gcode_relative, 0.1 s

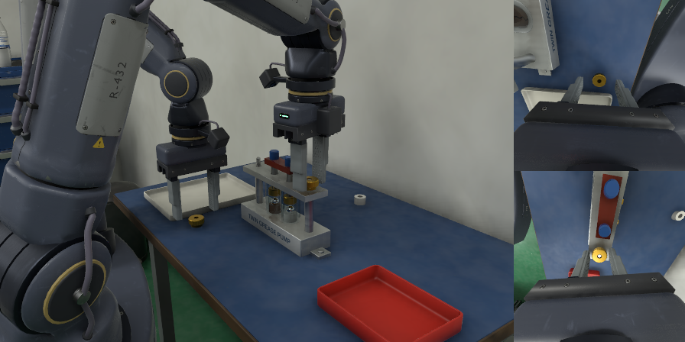R 429 -65 118, 0 0 -100, 90 43 0, 36. L 282 90 35, -1 0 -100, -97 -22 1, 60. Base. Camera 130 -674 367, 31 89 -33, 94 -34 -3

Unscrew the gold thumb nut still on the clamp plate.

T1 G91 G1 X-0.6 Y0.4 Z-0.1 A0.1 B0.0 C-13.1 S35.7
